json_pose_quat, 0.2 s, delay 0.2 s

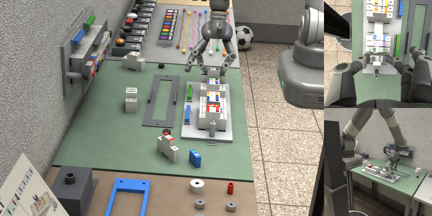R 364 -235 111, 1 33 -94, 100 1 1, 37, tips 0 -31 175, 30 94 177, 0 29 177, -30 95 176. Camera 417 1530 837, 7 -89 -45, -100 -9 4
{"arm": {"position": [0.364, -0.235, 0.111], "rotation": [0.117, -0.694, -0.700, -0.122], "gripper": 0.037, "thumb": [0.000, -0.031, 0.175], "index": [0.030, 0.094, 0.177], "middle": [0.000, 0.029, 0.177], "ring": [-0.030, 0.095, 0.176]}}

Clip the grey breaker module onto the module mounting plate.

{"arm": {"position": [0.364, -0.234, 0.098], "rotation": [0.115, -0.695, -0.699, -0.121], "gripper": 0.022, "thumb": [0.000, 0.000, 0.163], "index": [0.030, 0.094, 0.176], "middle": [0.000, -0.017, 0.155], "ring": [-0.030, 0.095, 0.175]}}
